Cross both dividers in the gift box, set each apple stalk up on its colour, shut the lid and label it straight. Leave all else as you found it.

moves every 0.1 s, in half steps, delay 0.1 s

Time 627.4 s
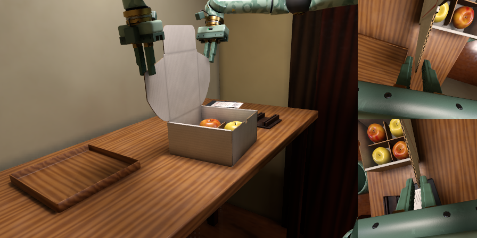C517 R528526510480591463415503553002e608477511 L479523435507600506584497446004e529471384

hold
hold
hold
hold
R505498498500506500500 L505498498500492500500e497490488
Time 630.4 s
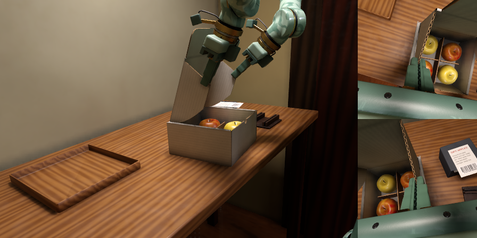C517 R545536475437567540554500584002e608464509 L516533434460588525554500584002e526455355

R514526493506500511500e499560502 L516522490508500510500
R509518495504500506500e503544503 L510514493505500504500
L506508496
R503508499
hold
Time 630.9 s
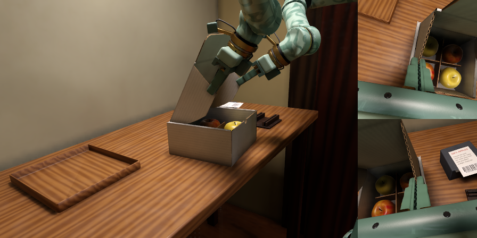C517 R548540473430556544553500585002e606476509 L520537432451581532554500584002e525460355

hold
L501502498499500497522
hold
hold
hold
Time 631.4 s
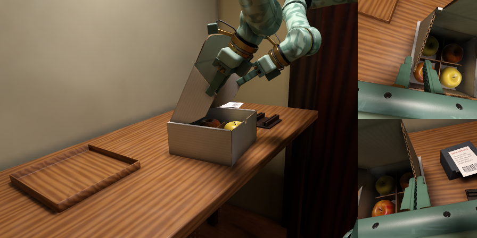C517 R548540473430556545553500585002e606476509 L520538432451581532554500584024e525460354

L502496501
L509486495e502484501
L514472489498502499500
L516450474494512499500
L512436459488526497526
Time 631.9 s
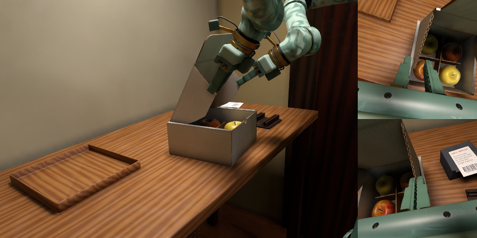C517 R548540473430556544553500585002e606476509 L521535430452582531554500584024e525457354

L499436449480544495500
L486442450474556495540
L474442466472562494530
L466440489472562494500
L456438520472562494500
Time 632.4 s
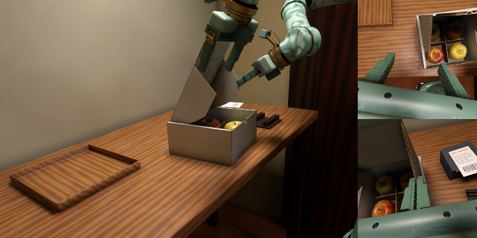C517 R548540473430556545554500584002e606476509 L520519419468589532582510556080e531448334

L450436543472562494500
L446434555472562494500
L449434558472562494500
L462440564474562495500
L479450570474562495500
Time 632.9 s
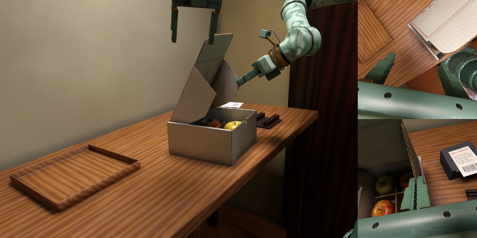C517 R548540473430556545554500584002e606476509 L508503429489597521599511501080e530443348

L510466579476560496500
L536486585477554496500
L541510569483542499500
L532528545489526499500
L520544520496512500500
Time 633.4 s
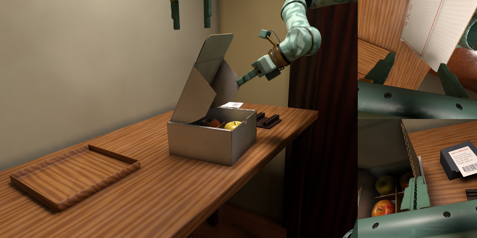C517 R548540473430556544553500585002e606476509 L511496449500600502587501451080e533444379

L515552500
L522552486500500500500
L530548478e488506473
L530552478
L524558482
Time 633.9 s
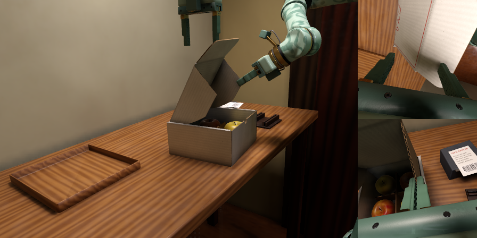C517 R548541473430556544553500585002e606476509 L517508449500600500584500446080e531448379

L515562487
L508562493
L501554498
L495542502
L492524503
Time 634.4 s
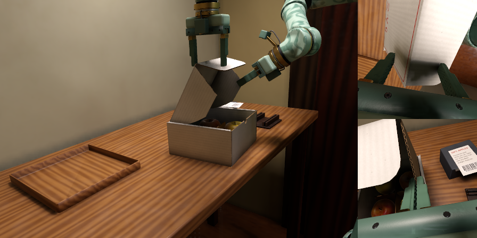C517 R548541473430556544553500585002e606476509 L520522447500600500584500446080e529454377

hold
L498504499
hold
R499500502497502501522
hold
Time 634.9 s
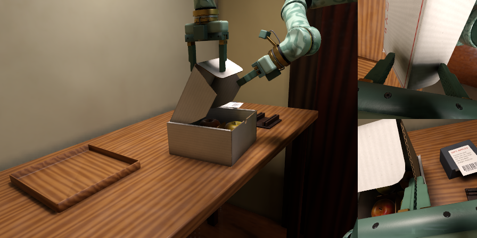C517 R548541473430557544553500585002e606476509 L520525447500600500584500446080e529456378

R499500502498500499500
hold
R503500499
R512504492e505522504
R527508488e513546510
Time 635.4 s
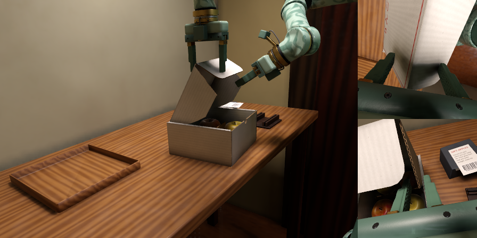C517 R548541473431557544554500584024e607476509 L520525447500600500584500446080e528456377

R550512501e534560527
R568514524e561564545 L501504498
R569514556509494495500e587552564 L510524493
R561514578518486490533e595520567 L517546488
R535516577532474484500 L517558488503500503500
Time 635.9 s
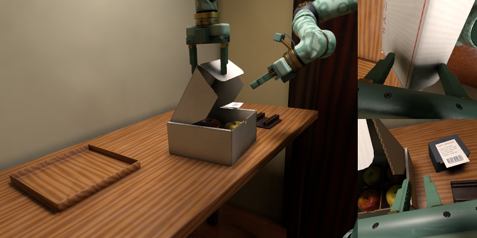C517 R563544479431557544551496586026e619489518 L521528446500600500584500446080e528457377

R512522565540466479500 L516562490506500507500e493520490
R496524551545462474500e520462518 L513564491509502513500
R492524547546460472500e529484518 L510564492511502518500
R493524545547460473500e536500518 L510560492512500521500
R493526545547460475500e539512516 L510554493511500518500
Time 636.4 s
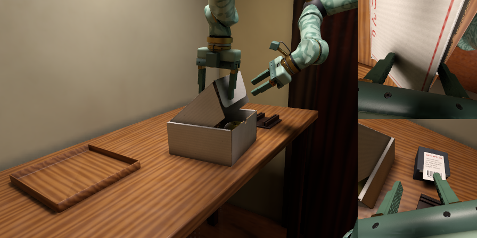C517 R564551495428556541513452587057e632484528 L525545444488599508583515447080e526463374

R491524544547460473500e539512516 L510544492509500513500
R491524544546460472500e538512513 L513536491504500506500
R492524542545460474500e534510511 L514528489
R493524545547460475500e533512509 L516522490497500497500
R493524545547460475500e532512508 L513516491493500490500
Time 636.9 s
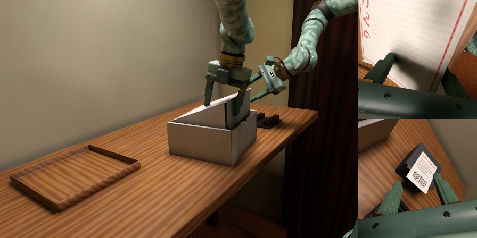C517 R562557506426556538475425561057e640486531 L528553442481597513582523448081e526466373

R494522541545462474500e522506505 L513510491488500483523
R496518533536470479500e514502504 L517506486482500476500
R496512523525478487500e510502502 L519504487482500472500
R498506510512488492500e508504501 L516514490488500479500
R501500503e504502500 L510526493
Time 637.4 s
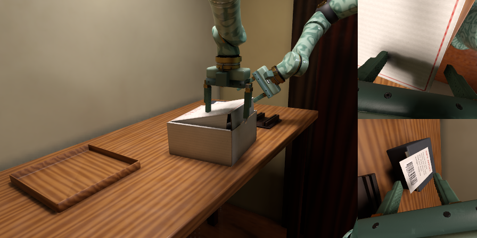C517 R561562515426557536449418525057e645488532 L531556439498600502584502446105e526468374

R501498498500500500500 L504530495
L501524498
R500500500 L500518500
L500512500
hold
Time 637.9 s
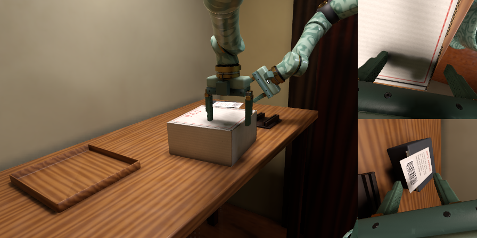C517 R561562515426557536448418525057e646488532 L532562439500600500584500446104e526473376

hold
hold
R493508501 L500488500
R484518506500502500500 L496472498498500499460
R476522509 L475452497500500500460
R475520511 L451444493500500500460
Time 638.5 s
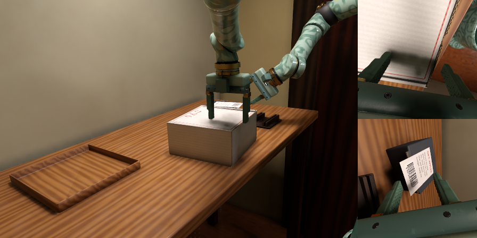C517 R558564516426557536449418525057e645489532 L531558439500600500584500446078e526472375

R478516510 L424452489500500500460
R483512508500500500460 L404466489500500500460
R491506505500500500460 L398476487500498500476
R497502501500500500460 L406478488
L430482490
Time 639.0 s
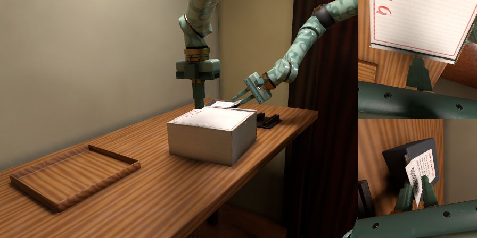C517 R554568518427557536449418525003e641491530 L509548436500600500584500446000e525469370

L457488494499500502500
L479496497
hold
hold
hold
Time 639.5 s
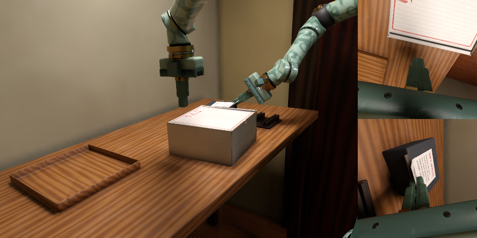C517 R554568518427557536449418525000e641491530 L501546435500600500584500446000e525470371

R501490498
R503480497
R503472497e504480506
R506466496e504476506
R505458498e509472509
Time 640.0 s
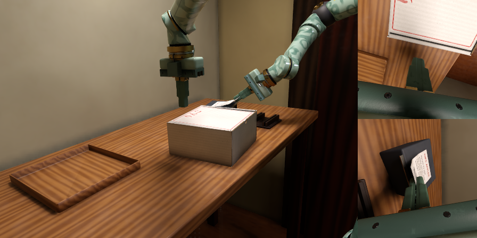C517 R554564517427557536449418526000e641489531 L501546435500600500584500447000e525470371

R506446496e513468510
R504424486e513458510
R500410471500502500500e504454506
R481430441500504500500e465474491
R461464412500504500500e423500471
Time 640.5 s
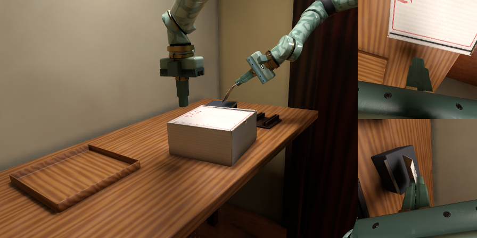C517 R555546513427557537449418526000e644480533 L501546435500600500585500447000e525470371

R447488395500506500500e399518456
R446494392500506500500e398524445
R448494393500506500500e402526436
R450494394499506502500e409524430
R450496394499506502500e415524422
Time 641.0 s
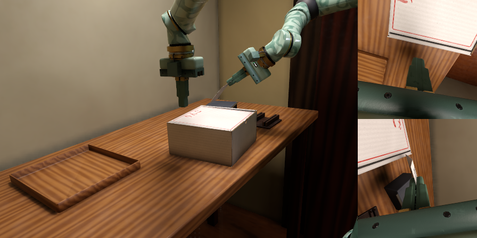C517 R540543484429558541450418529000e616484517 L501546435500600500585500447000e525470371

R450494394e422522416
R452494399500504500500e432520414
R458494408500504500500e441518416 L503498499
R469496433500504500500e461510436
R480498458
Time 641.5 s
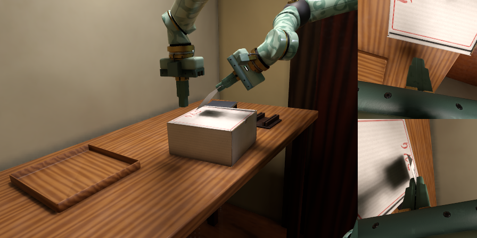C517 R529542461431557544451418530000e601488499 L501546435500600500584500447000e525470371

R491498481
hold
R502498501
hold
hold
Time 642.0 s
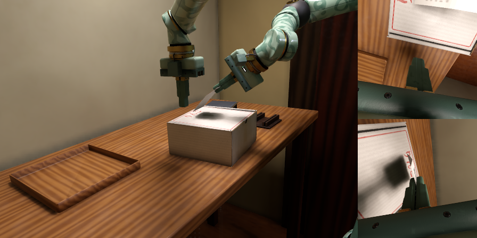C517 R527542457431557544451418531000e598489494 L501546435500600500585500447000e525470371

hold
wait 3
R502512501
R503526499 L502500501
R509534495 L509502515
R515536491 L517504530
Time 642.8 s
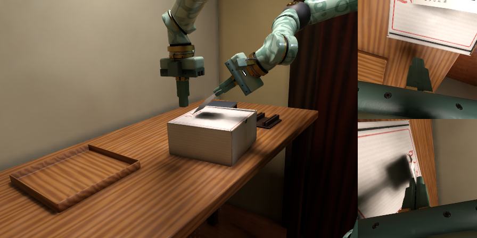C517 R527545457431557544451418531000e598491493 L501546435500600500585500447000e525470371

R518540489 L531506552
R519542487 L541510569e518504566
R516538490 L546512578
R511534494 L544512577
R506526496 L540516571
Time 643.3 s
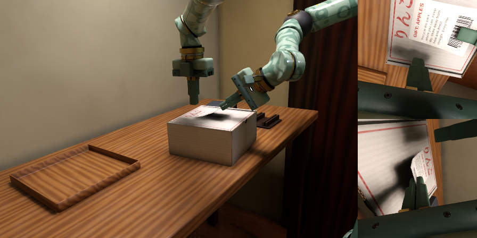C517 R532556455431557544451418531000e599498491 L510549451500600500585500447000e529472384

R504518495e499504493 L536520560
R503510497 L524532539
L511540518
L503538503
L502530501
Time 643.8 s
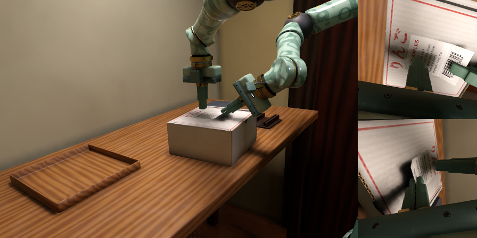C517 R532559454431557544451418531000e599500490 L516557462500600500585500447000e535478397

L500522500
L500516500
L501508498
R502498501500500500513
L503502499
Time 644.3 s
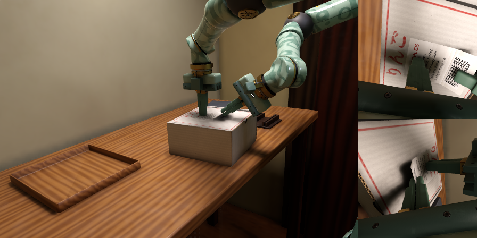C517 R532559454431557544451418531002e599499490 L516561462500600500585500447000e536482398

hold
hold
hold
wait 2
L500504500
L500506500
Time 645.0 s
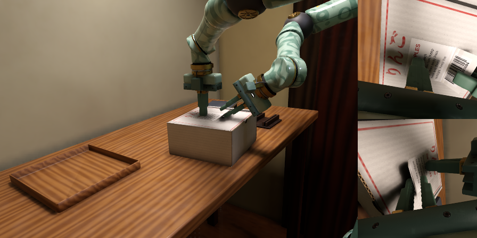C517 R532559454431557544451418531013e599499490 L516561462500600500585500447000e536482398

L500508500
L500500500
hold
hold
hold
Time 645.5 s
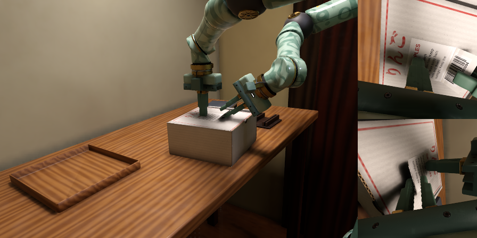C517 R532559454431558544451418531013e599499490 L516562462500600500585500447000e536482398

hold
hold
R512490499
R526482501
R536476512
R542476528 L500498500
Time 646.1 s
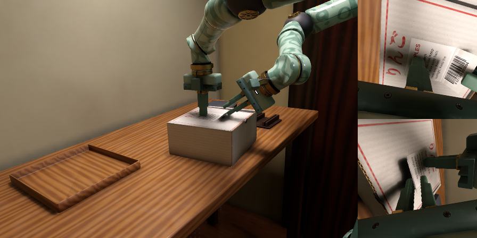C517 R536557455431558544451418531013e600499492 L516562462500600500585500447000e536482398

R547480561e534480566 L503486497
R549486590e548470583 L511476494
R552486607e562464592 L531482481
R553486610e570462587 L549496470
R551486605e575460580 L539510472
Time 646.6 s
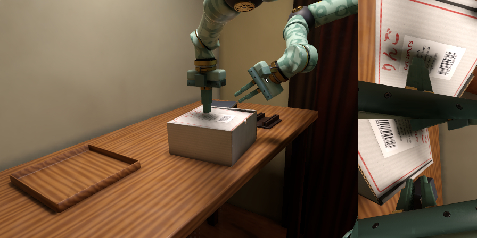C517 R549552475431558543451418531013e610494509 L521559460499600500585500447000e534479395

R547488594e573462566 L519516487
R535490573 L505520498
R520494547 L502516501
R511496520
L501502498
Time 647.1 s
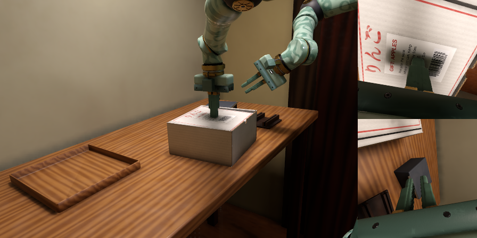C517 R558550494431557544452418531013e627485525 L524562458499600500585500447000e532479392

R500500500 L501492498
L504478495
L519466487
L538468475
L540490474
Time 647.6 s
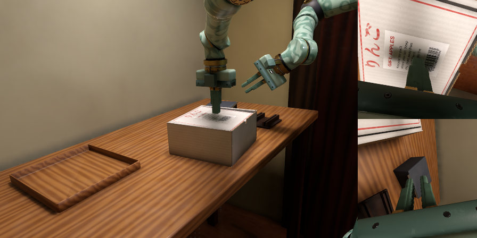C517 R558550494431558544451418531013e628485525 L527557456500600500585500447000e531476390

L531518479
L518528489
L506524496
L500518500
L500514500
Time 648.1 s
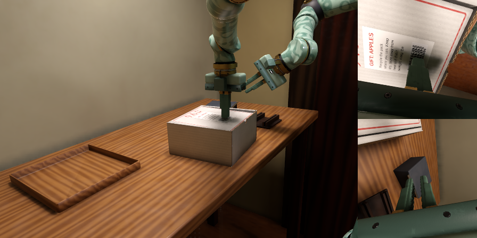C517 R558550494431558544451418531013e628485525 L532562452500600500585500447000e530476387

L503508499
hold
hold
R500486500500500500540 L501488498
R502472501500500500540 L498470495501500498540
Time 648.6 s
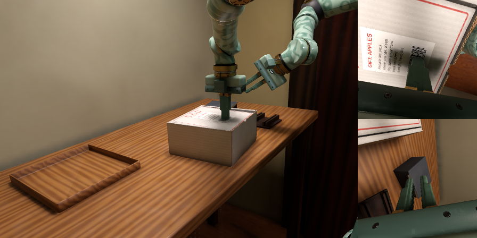C517 R558549494431558544451418531027e628485525 L532562452500600500585500447000e530476387

R500462500500500500540 L486446478500500500540e488460473
R501458498500500500540 L471434452500500500540e481448445
R501460498502500501540 L453440424500500500540e477452421
R500466500502500501518 L440456405498500499540
R501480498 L435466398498500499530
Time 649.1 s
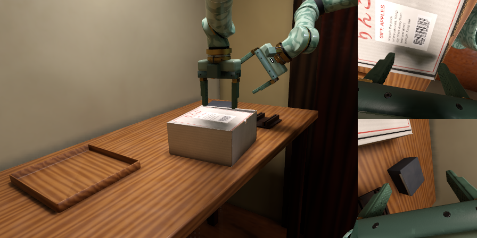C517 R558540494431557544452418530110e629480527 L525549441499600500584501447094e527467377

R500492500 L436468398
L439468402
L445470409
L457478430
L472486454
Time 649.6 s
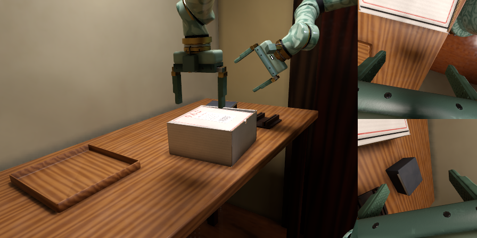C517 R558538494431557544452418530110e629479527 L510541416500600501584501447110e524464351

L488492479
hold
hold
hold
hold
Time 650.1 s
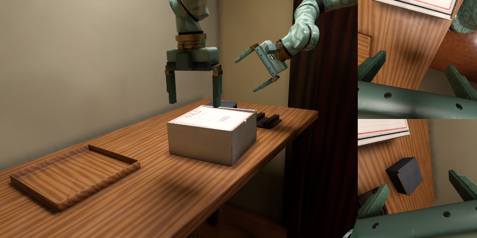C517 R558538494431557544452418530110e629479527 L507540412500600500584500446110e525463346

hold
hold
hold
hold
hold
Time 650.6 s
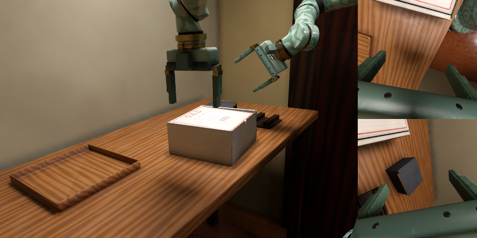C517 R558538494431557544452418530110e629479527 L507540412500600500584500447110e525463346

done
